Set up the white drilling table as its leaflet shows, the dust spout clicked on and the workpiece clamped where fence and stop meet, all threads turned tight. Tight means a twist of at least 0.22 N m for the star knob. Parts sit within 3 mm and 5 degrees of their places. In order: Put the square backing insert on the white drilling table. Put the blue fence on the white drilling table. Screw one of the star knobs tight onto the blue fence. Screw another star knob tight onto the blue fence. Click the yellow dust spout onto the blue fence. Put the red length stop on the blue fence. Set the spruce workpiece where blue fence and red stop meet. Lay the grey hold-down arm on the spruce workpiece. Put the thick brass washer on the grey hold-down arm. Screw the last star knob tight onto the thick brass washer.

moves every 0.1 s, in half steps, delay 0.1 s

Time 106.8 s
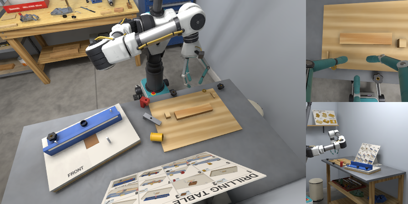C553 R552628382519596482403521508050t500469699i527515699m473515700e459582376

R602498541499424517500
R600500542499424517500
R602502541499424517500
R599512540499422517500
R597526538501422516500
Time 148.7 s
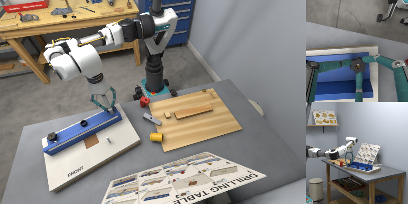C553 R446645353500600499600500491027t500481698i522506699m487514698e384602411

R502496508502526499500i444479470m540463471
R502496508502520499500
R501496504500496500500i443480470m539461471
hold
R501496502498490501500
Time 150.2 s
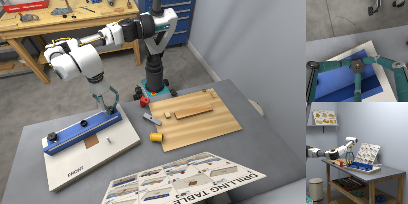C553 R446645353500600499592500461027t500481698i520509699m485511698e384602411

Rt501539483i444480469m541461470
hold
Rt501521493i470488488m523481488
Rt500501500i500500501m501500500
Rt500499500i501500500m499500500
Rt500498500i500501500m498500500
Rt500498500i500501500
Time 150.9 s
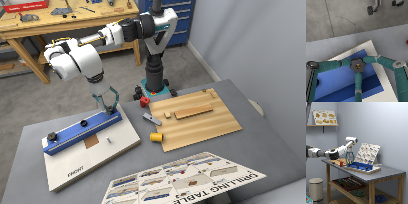C553 R445645353500600499592500460032t500478699i523510700m483513699e384602411

Rt500498500i501501500m498500500
Rt500498500i501502500m497501500
Rm498501500
Rt500499500m498501500
Rt500498500m498500500
Ri499501499m497500500
Ri499501500
Rt500499500
Ri500501500
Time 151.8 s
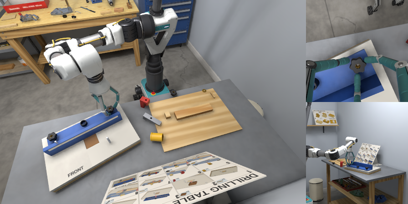C553 R445645353500600499592500460041t500473699i523513699m477514699e384602411

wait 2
R503484503
R505470503498498501500
R510452499496490499500
R515442496492478500500
R522442491489462499500
R528450488485448500500t500496500i503502500m496501500
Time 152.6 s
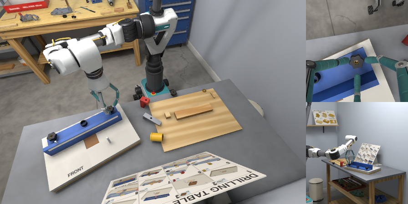C553 R447638352500600496594499467041t500473699i523513699m477514699e386601408

R532458487484436503500t500490500i508505500m491504500
R532464487483428505500t500490500i508505500
R535470486483424507500m495503500e511488488
R537478485484424509500
R539486482482424511500
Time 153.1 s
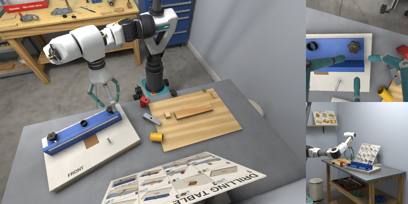C553 R453631348502599487600499509060t500463699i532518699m469518699e388599406

R539492482483424513500
R541494482486424510500
R540496480488426510500
R539498478490426507500
R539498478489424505500
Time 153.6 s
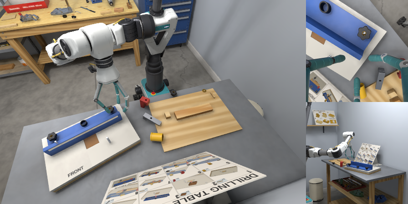C553 R462629343505597478577511563061t500462699i532519699m468518699e392598402

R539498478488424501500
R538496479487424500500
R538498479485424500500
R537498477484424501500e500504500
R538498479482424501500
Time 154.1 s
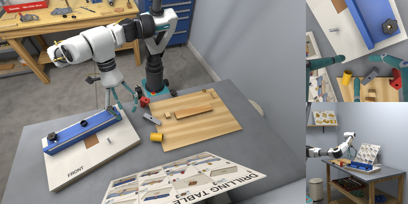C553 R469629338515596475538518591061t500462699i532519699m468518699e393599401

R538498479480426502500
R536504479478428502500
R534510480476428503500
R532516482475428501500
R528522483475426499500
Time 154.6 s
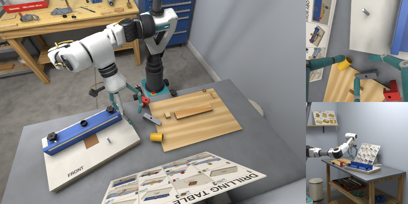C553 R478630332529592473481533593061t500462699i532519699m468518699e393601400

R526528482475426493500
R524532483474426489500
R522534481472426483500
R522534483469428480500
R522534483466432477500
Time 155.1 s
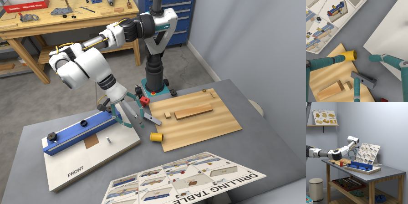C553 R485637328548585477441550563061t500462699i532519699m468518699e390607403

R522534481464436475500
R522534483465440473500e488528516
R522534481466448470500
R519528486473462472500
R514522490481476478500
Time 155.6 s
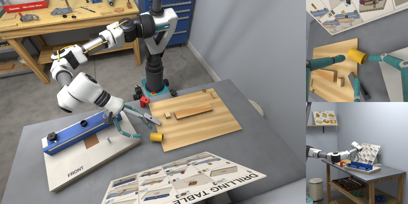C553 R491643325571569485434572520061t500462699i532519699m468518699e388613406

R508512493490486486500
hold
hold
hold
hold
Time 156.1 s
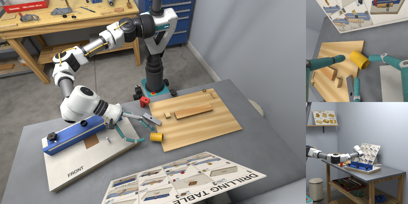C553 R493645323577563487438578510061t500462699i532519699m468518699e388615407

R505500503
R509506504
R518514503
R523524502
R529530500
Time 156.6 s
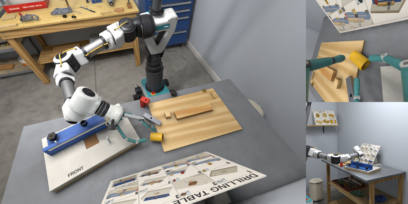C553 R495648323577563487438578510061t500462699i532519699m468518699e389616406

R533534499
R531530499
R527526498
R519518501
R513510500
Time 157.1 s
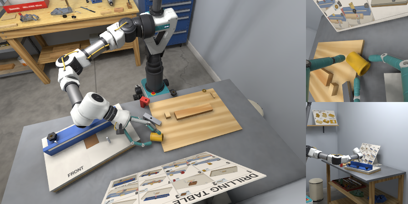C553 R500654323577563488438578510061t500462699i532519699m468518699e392619404

hold
hold
hold
Rt500505500i496497500m504498500
Rt500510500i491494500m509495500
Rt500511500i490494500m510494500
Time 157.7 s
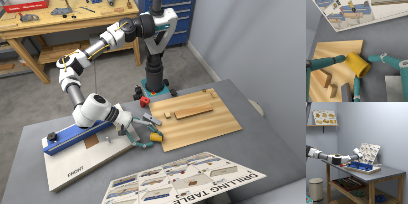C553 R501655322577563487438578510051t500468699i528516699m472516699e392619403

Rt500506500i496498500m504497500
Rt500503500i495497499m505497499
Rt500507498i489494497m510495497
Rt500510497i484492495m515492496
hold
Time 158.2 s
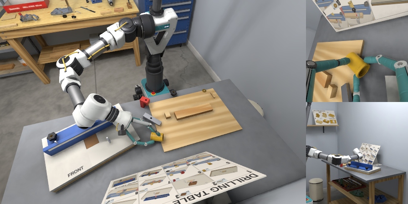C553 R501655322577562487438578510036t500477698i522511699m477511699e392619403

Ri485495496m515494496
Rt500505499i485496496m515495496
Rm516496496
hold
Ri485497496
Rt500504499i484497496
hold
R501496504i484497496m516496495
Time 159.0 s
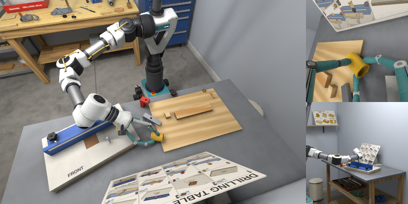C553 R501655322577562487438578510034t500478697i522510699m478511699e392619403

R501490504i484498496
R501482504m517496495
R502474501
R502468501t500501500i483497495m517497495
R502466501
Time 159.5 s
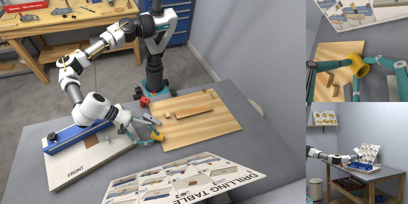C553 R501652322577563487438578510033t500480697i522511699m478511698e392618403

R501472504i483498495m517498495
R501478504
hold
hold
Rt500500501
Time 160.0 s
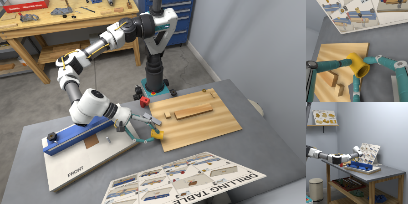C553 R501648323577563487438578510033t500480697i522511699m478511698e392617403

Ri483499495
hold
Rm517498496
R499492502499500502500t500504498i487493496m513494496
R495486506496500507500
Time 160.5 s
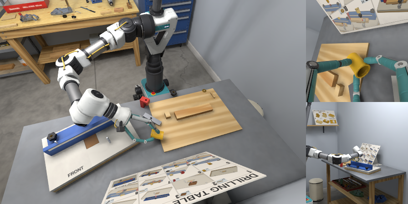C553 R501648322577563487438578510033t500481698i522511698m478511698e392617403

R488474508489498520500i486494496m514494496
R478460511481496535500t500502499i485496496
R470446513475492549500i485497496m514496496
R467440514469486559500
R463436515467482564500
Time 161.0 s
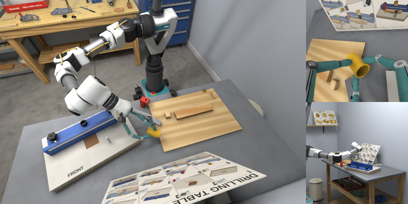C553 R496643324563575482423564500032t500481697i522510698m478510698e393613402

R462436513468480568500i485497496
R462436513470478569500e538444466
R464438513472476569500m515497496
R460438514476474567500t500502500i485497496
R453434516479468564500
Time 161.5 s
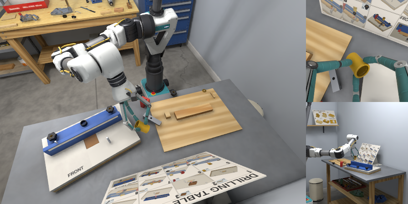C553 R485631325523592469405515474032t500481697i522510698m478510698e401599394

R437436519483460557500i485498496
R417446522488450551500i484498496
R397460524492442544500
R381476527497436540500
R370486527499432540500
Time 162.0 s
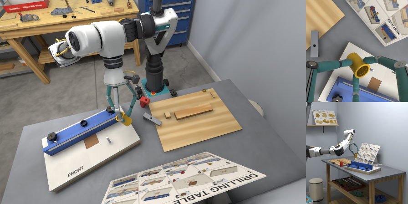C553 R465621329501593464422479442032t500481697i521511698m477510698e398594397

R369494528500432537500m516497496
R371498529496432537500t500501500
R372506531491434534500
R378518531482436532500
R388534529477438528500
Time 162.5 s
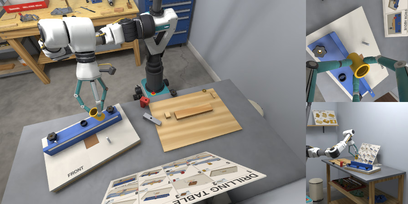C553 R440621334496592460461462416032t500481697i522511698m477510698e385597410

R400548527474442524500
R410558526473448520500
R425556522473458516500e445532647
R445544518480472510500e463530615
R466526512487484504500t500501500i484497496m517498496e480520575
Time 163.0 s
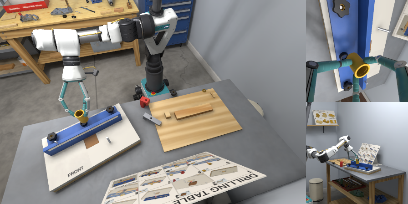C553 R421632337501582443500443418032t500481697i522511698m477510698e369604440

R485512506
Ri483498496
Rm517497496
hold
hold
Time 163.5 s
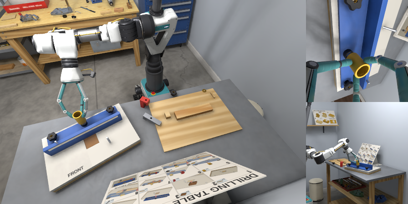C553 R417634338503580440504440420032t500481698i522511698m478511699e366606449

R501498502i483497495m517497495
R501502502502498501500
R500508500504498501500t500500499
R502510499504500501500
R502512499504500501500
R501510502t500500501
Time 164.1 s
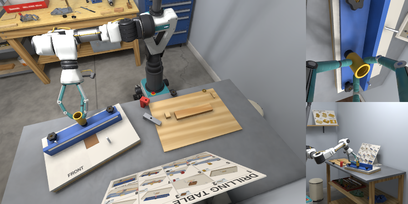C553 R417636337503581442505442419033t500481697i522511698m478510698e367606449

R501512502
R501512504
R501512504
R501510504
R501510502
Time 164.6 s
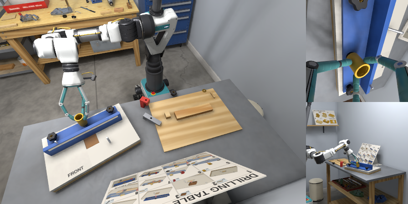C553 R417639337503582442505442418033t500480698i522511698m478510698e367606449

R501512502i482498495
R502512501
R503510503
Ri483498496
R501504502502500499500m516497496
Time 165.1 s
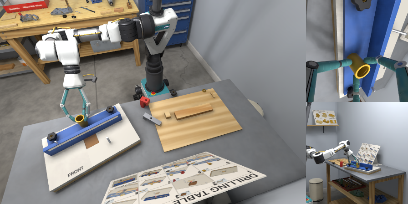C553 R417642337502581442505442419033t500480698i521512698m477511698e366606450

R501496502500500500500t500503498i487493496m514494496
hold
hold
Rt500502500
Ri486496496
hold
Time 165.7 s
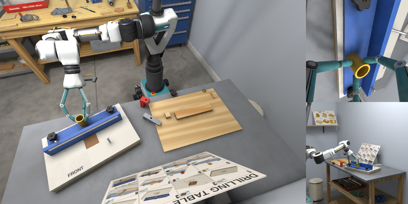C553 R417641337503581442505442419032t500481697i522510698m477510698e366606450

R501498502502500499500t500501500i491498498m509497498
Rt500500499i499499500m502499500
Rt500499500i501500500m499500500
Rt500498500i501500500m499501500
Rt500497501i501501500m498501500
Rt500497500i502501500m498502500
Rt500490501i506505500m494505500
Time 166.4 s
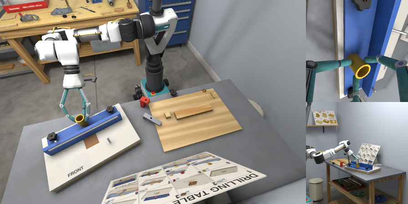C553 R417642337503582443505443418038t500478697i524511699m474512698e366606450

Rt500489502m495505501
Rt500491502i504504501
Rt500495501i502502501m499502501
hold
Ri500501500
R502496501502500501500
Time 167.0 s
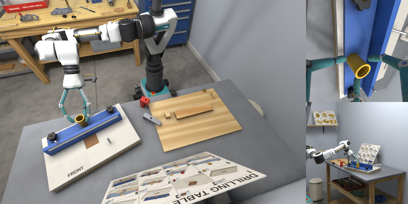C553 R417642337503582443505443418057t500465699i531517700m469517700e366606450

R502496499509500502500
R501494498517500501500
R502492493527500500500
R501490489534500503500
R502488487540500503500
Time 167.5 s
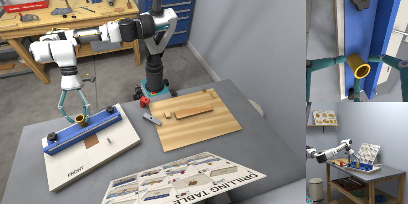C553 R417641337502588452505452412057t500465699i530517699m469517700e368605444

R502488487545500504500
R502488487547502503500
R502490487547502503500
R503492489545500504500
R504492491538500503500
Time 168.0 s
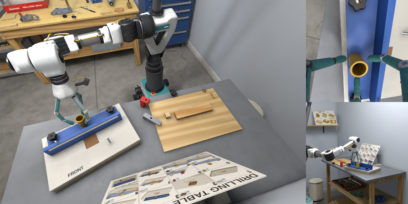C553 R417641336501598482505482402057t500465699i530517699m469518700e376602424

R505492494528500502500
R503492497517500501500
R502494499509500502500
R501496502
hold
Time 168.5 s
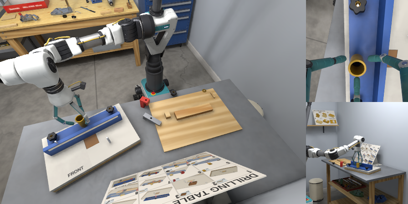C553 R417640335500600499506499400057t500465699i530517699m469518700e384601412

Rt500504500i496498500m504498500
Rt500509500i491495500m509495500
Rt500511500i490494500m511494500
Rt500511500i490494500m510494500
Rt500507498i491495497m510494497
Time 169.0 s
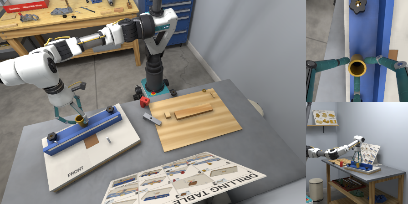C553 R417640335500600499506499400034t500477699i521512700m480512700e384601412

Rt500519493i474485489m526485489
Rt500533486i457475477m543475477
Rt500539483i450472472m549472471
Rt500537484
Ri450471471m549472471
